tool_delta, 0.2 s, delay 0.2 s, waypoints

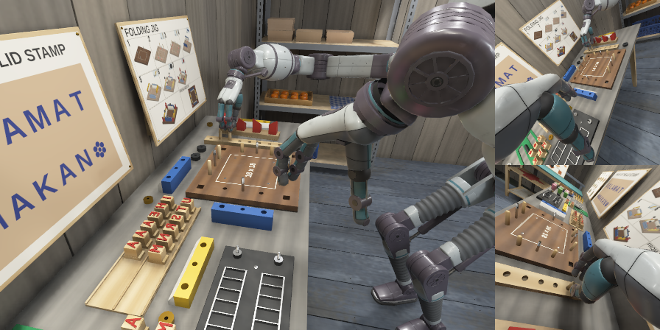R -58 401 997, -3 100 -7, -44 -8 -89, 19, tips 22 39 153, 34 78 155, 9 78 154. L 125 267 380, 0 100 0, 63 0 -78, 119, tips 22 14 152, 30 -130 154, 6 -130 154. Camera 479, 1 50 87, 100 -1 0

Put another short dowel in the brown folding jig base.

R499499523501500500501t500499500i500499500m500500500 L500500500
